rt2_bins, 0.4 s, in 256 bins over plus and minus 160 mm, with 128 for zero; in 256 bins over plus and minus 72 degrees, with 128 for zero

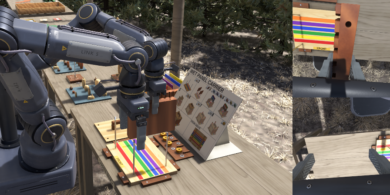R 271 -374 1140, 0 0 -100, 0 100 0, 110. L 461 -115 1068, -1 1 -100, 0 -100 -1, 28. Base. Camera -56 -1150 1629, 39 82 -41, 91 -42 2

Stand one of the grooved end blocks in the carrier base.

0 128 129 128 128 128 128 0 128 128 124 128 128 128 255 128 128 128
